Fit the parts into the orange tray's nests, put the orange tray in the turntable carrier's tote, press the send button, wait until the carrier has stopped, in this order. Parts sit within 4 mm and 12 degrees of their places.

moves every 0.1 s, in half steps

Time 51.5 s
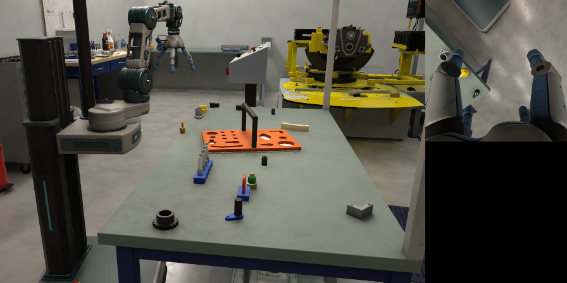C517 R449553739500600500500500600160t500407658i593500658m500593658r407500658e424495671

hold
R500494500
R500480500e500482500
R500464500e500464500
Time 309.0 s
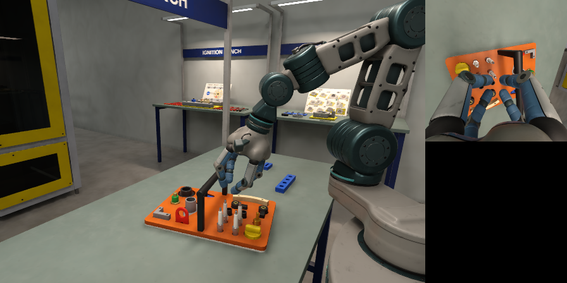C515 R515567404464592513473477593026t500477657i523500657m500523657r477500657e601473395

R500480545520488537500e563496496
R498482545520488537500e555498486
R499484541519490535500e543500481
R495484538517490533500e533500483
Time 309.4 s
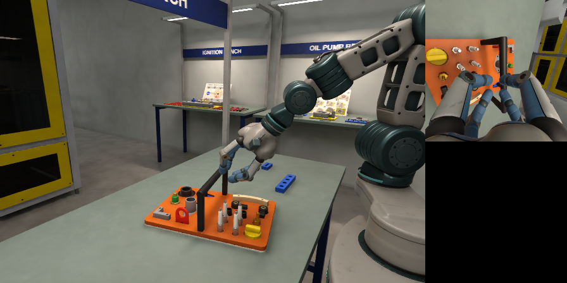C515 R514563412443579520474459587026t500477657i523500657m500523657r477500657e612473393

R495490530515492526500e520498486
R500490518511496517500
R500496508505498507500
hold
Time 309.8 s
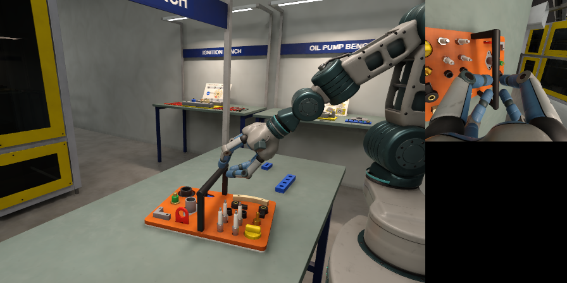C515 R513561416432570523476449583026t500477657i523500657m500523657r477500657e614473391

hold
hold
hold
R495506503t500494500i507500500m500507500r494500500
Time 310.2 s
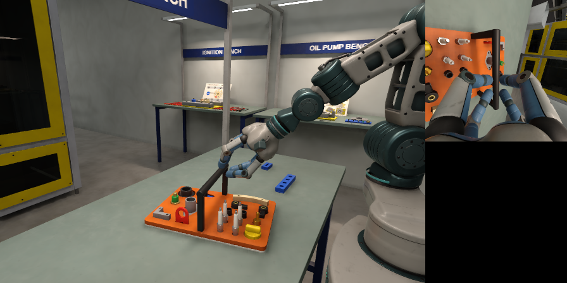C515 R513561416432570523476449583026t500477657i523500657m500523657r477500657e614473391

R491512504t500483500i517500500m500517500r483500500
R485514505r484500500
R485514505
R487514505i505500500
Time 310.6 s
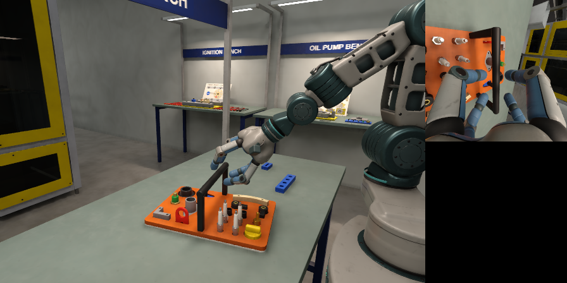C515 R511564417432570523476449583057t500461657i538500657m500538658r462500657e610473392

R487514505e474502496
R485514503e475504494
R487514503
R487516505
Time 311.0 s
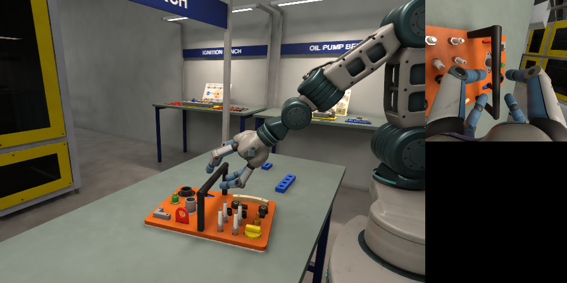C515 R507567418432570523476449583060t500460657i539500657m500539657r461500657e604473392

R484516507
R487514505
R487514503e480508499
R487516505
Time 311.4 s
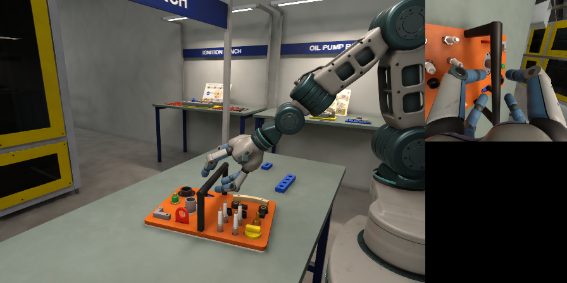C515 R504571420432570523476449583060t500460657i539500657m500539657r461500657e599474393

R487514503
R487514505
R487512505
R493506503
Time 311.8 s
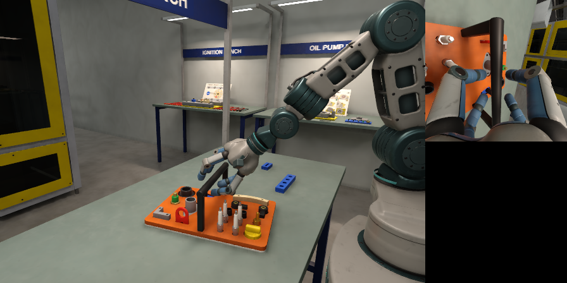C515 R502573420432570523476449583060t500460657i539500657m500539657r461500657e595476394

R498502502
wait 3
Rt500504500i495500500m500495500r505500500
hold
Rt500504500m500495500
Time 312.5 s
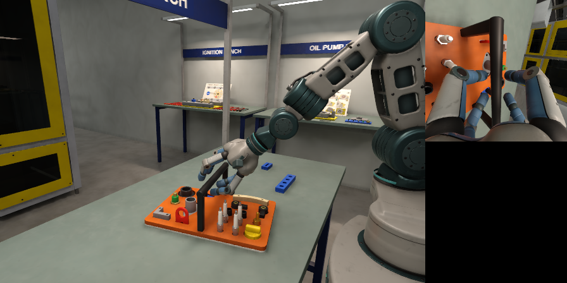C515 R502574421432570523476449583053t500464657i536500657m500536657r464500657e594476394

Rt500504500i496500500m500495500r505500500
Rt500504500i496500500m500495500r505500500
Rt500504500i496500500m500495500
Rt500504500i496500500m500495500r505500500
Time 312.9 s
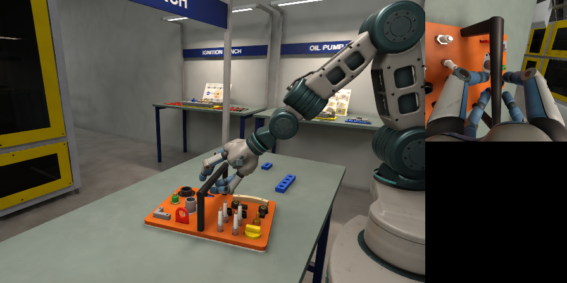C515 R502574421432570523476449583044t500468657i532500657m500531657r469500657e594476394

Rt500504500i496500500m500495500r505500500
Rt500504500i496500500m500495500r505500500
Rt500504500i496500500m500495500r505500500
Rt500504500i496500500m500495500r505500500
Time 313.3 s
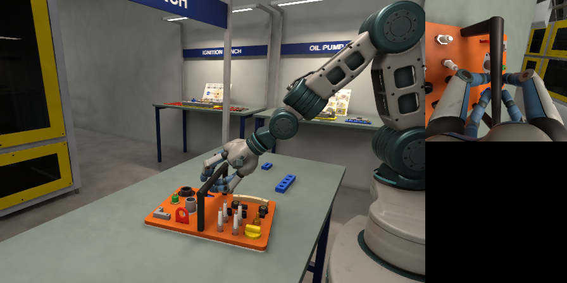C515 R502574421432570523476449583033t500473657i527500657m500525657r475500657e594476394

Rt500504500i496500500m500495500r505500500
Rt500504500i496500500m500495500r505500500
Rt500504500i496500500m500495500r505500500
Rt500504500i496500500m500495500r505500500
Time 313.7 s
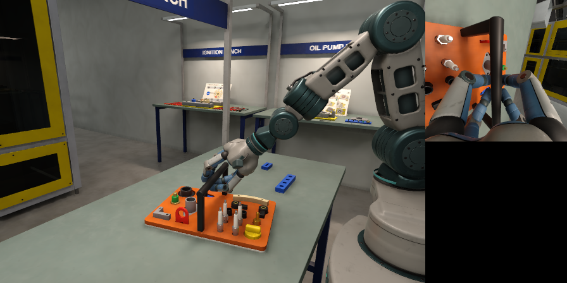C515 R502574421432570523476449583022t500478657i523500657m500519658r480500657e594476394

Rt500505500i496500500m500495500r505500500
Rt500505500i501500500m500495500r505500500
Rt500505500m500495500r505500500
Rt500505500m500500499r505500500
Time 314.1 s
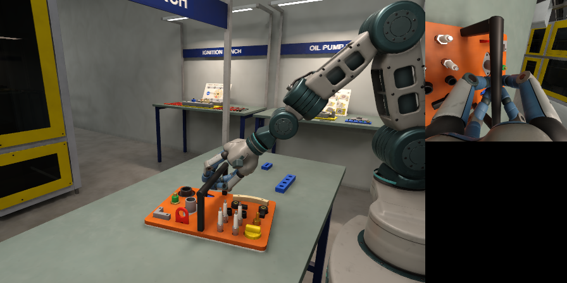C515 R502574421432570523476449583013t500484658i522500657m500516658r485500658e594476394

Rt500505500m500500499r500500499
Rt500503498i495500498m500492496r507500496
Rt500511493i481500491m500478488r520500488
Rt500514490i475500486m500471483r526500484
Rt500514491i478500487r525500484
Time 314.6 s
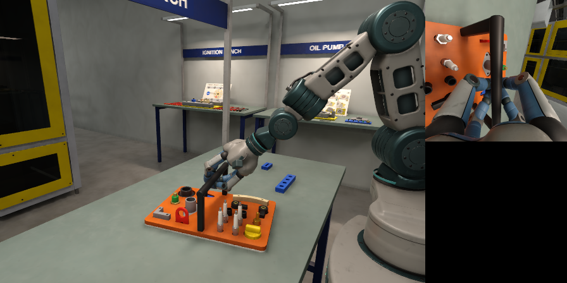C515 R501574421432570523476449583005t500488655i514500654m500512656r489500656e594476394

Rt500515491i480500488m500472481r526500482
Rt500516490i478500486m500470479r529500480
R503496497500500502500t500517490i477500485m500468478r530500479
hold
hold
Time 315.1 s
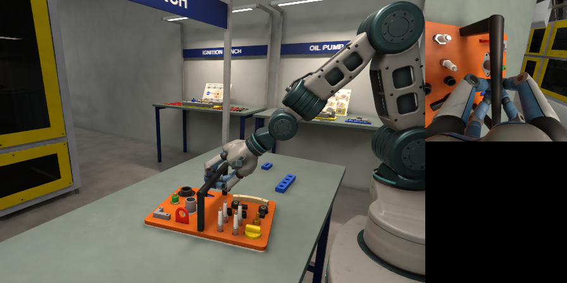C515 R501574421432569523477449583003t500489654i513500653m500511656r490500655e593476394

R503486497
R503472497
R503456497
R498436500501500504500t500517489i477500484r530500478
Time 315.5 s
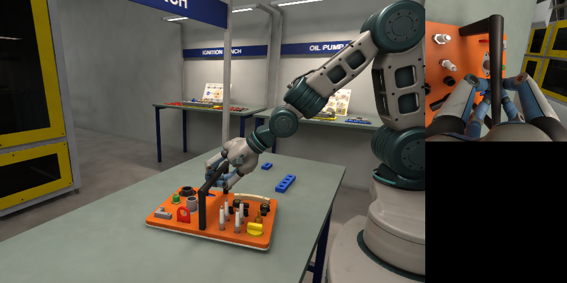C515 R502571420432570523476450583003t500489655i513500653m500511656r489500655e596475394

R500422500503500507500
R502402498502500509500
R502392498504500509500
R498392498504500509500
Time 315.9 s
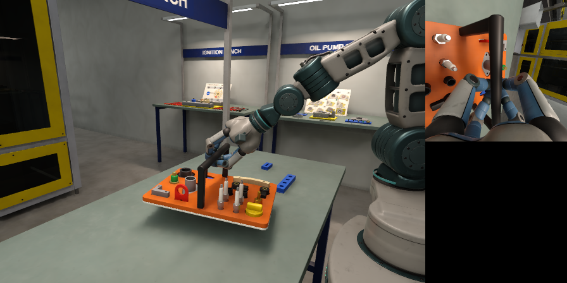C515 R502555421429566524479447582002t500489654i513500653m500511656r489500655e607473391

R489396495502502509500
R479392493500504508500
R467390490501504506500
R458390488502506502500
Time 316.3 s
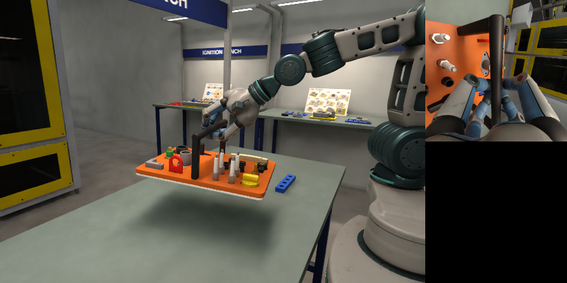C515 R498535420427563527483445582002t500489654i512500653m500511656r490500655e613473391

R450390486502508502500
R448390486502508502500
R448390486500508502500
R448392486500508502500
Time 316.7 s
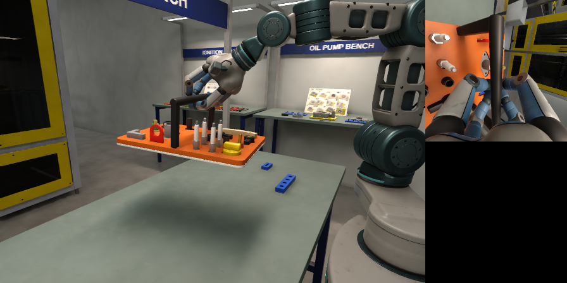C515 R488517418429563530486445582002t500489654i512500653m500511656r490500655e604473394

R448394486502508502500
R448396486502508502500
R454402487502506502500
R460414487502506502500
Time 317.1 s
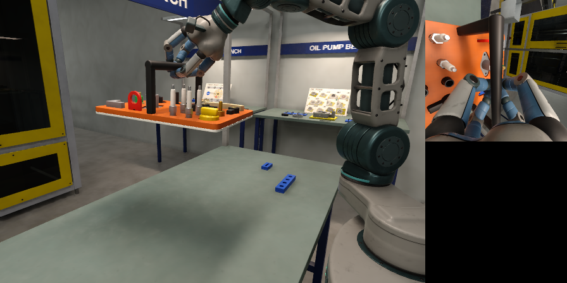C515 R476495416430563534491445583002t500489654i512500653m500511656r490500655e587473394

R468428489502506502500
R474442490
R481456494
R489470495502502502500
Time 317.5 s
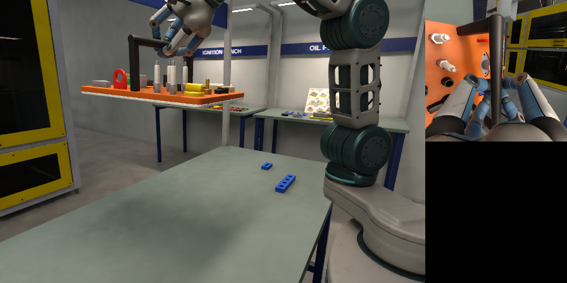C515 R470485414431563536493445583002t500489654i512500653m500511656r490500655e572474390

R497480497
hold
hold
hold
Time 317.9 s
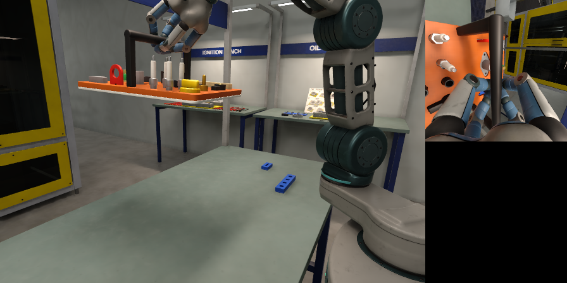C515 R469482414431562537494445583002t500489654i512500653m500511656r490500655e569474389

hold
B499500502
B495500509
R507492497500500500500 B489500520
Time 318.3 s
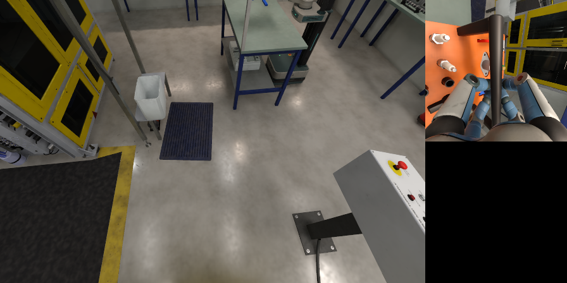C558 R617629798423562484443445560002t500489654i512500653m500511656r490500655e711621843

R510492500 B484500532
R510492497 B479499542
B474499551
R508492501 B469498557
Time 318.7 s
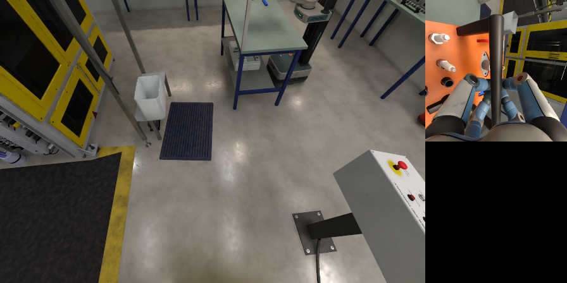C558 R632630781426563475436445553002t500489654i512500653m500511656r490500655e719621837

R508490504 B466498564
B463498569
R507492502 B460497573
B458497578
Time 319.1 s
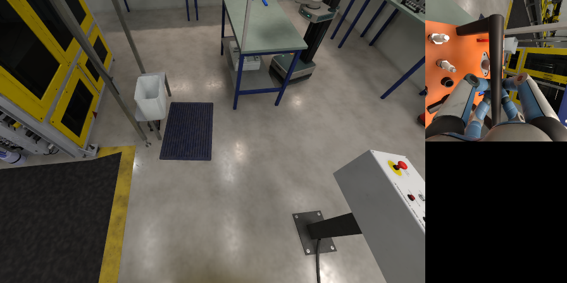C558 R661630758433562461426445539002t500489654i512500653m500511656r490500655e735621830

R508492504 B458497579
B458497579
B458497578
B459497576
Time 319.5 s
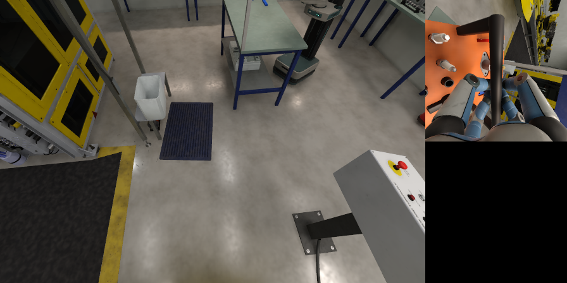C558 R701630738444562445419445520002t500489654i512500653m500510656r490500655e755621826

B461497572
B464497566
R499492506 B467498559
B471498551
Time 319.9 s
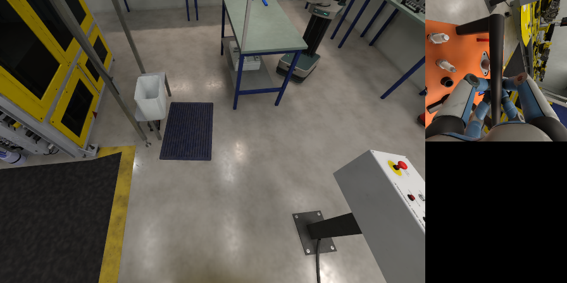C558 R738630729457562435417445502002t500489654i512500653m500511656r490500655e772621827

B476498544
R499494506 B481499535
B486499524
R495492506 B492499515
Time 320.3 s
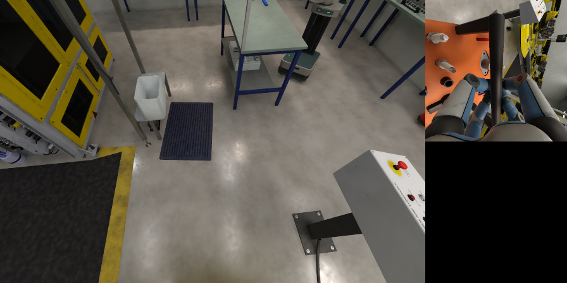C558 R757630728464562431417445494002t500489654i512500653m500511656r489500655e781621829

R495492506 B498499507
B504499507
B512499516
B521500529
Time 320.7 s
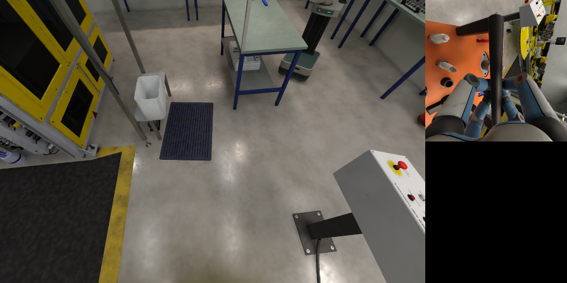C558 R760629726466562430417445491002t500489654i512500653m500510656r490500655e781621827

B529500542
R506496501 B536501551
R505494504 B543502559
R502492503 B549503567
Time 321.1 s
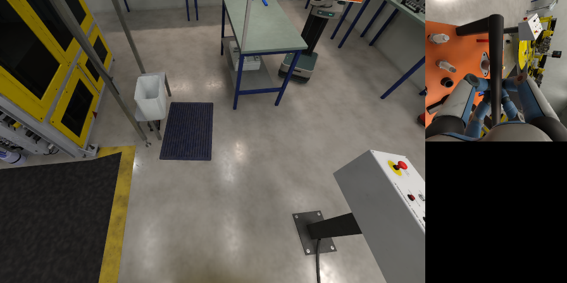C558 R770630709474562426419444482002t500489654i512500653m500510656r490500655e780621808

B554504572
B558504577
R504492505 B560505579
B562505582
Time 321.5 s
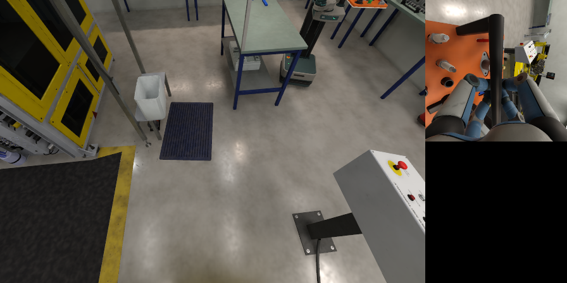C558 R798629675492562422425445463002t500489654i512500653m500510656r490500655e783621777

B563506581
B563506580
B561505576
B559505571
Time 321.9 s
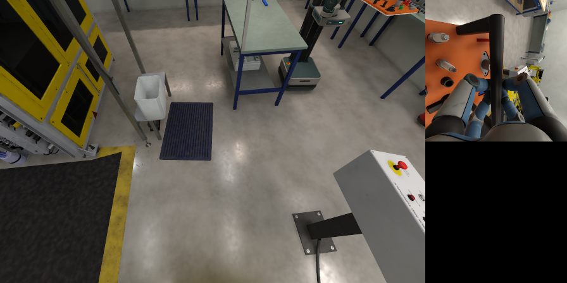C558 R830630653510562422435445448002t500489654i512500653m500510656r490500655e794621745

B555504567
B550504561
B544503553
R493492508 B537503545
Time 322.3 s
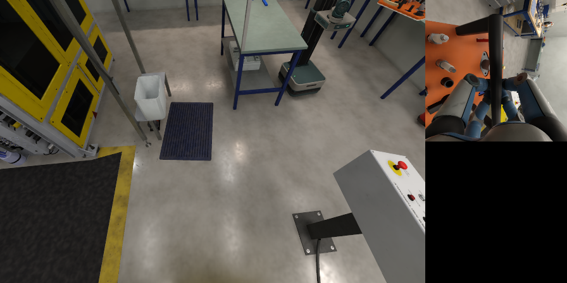C558 R866630636526562426449445435002t500489654i512500653m500510656r490500655e808621722

B530502535
B522502525
B514501515
R492490506 B506501507
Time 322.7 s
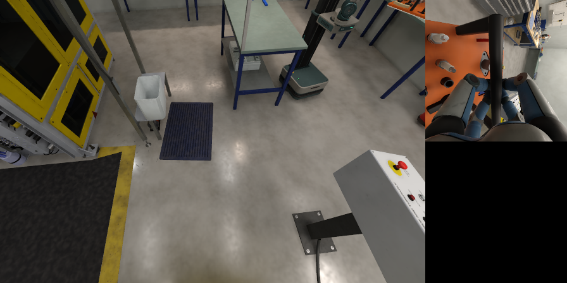C558 R881630631533562429454445430002t500489654i512500653m500510656r490500655e816621712

hold
hold
hold
hold
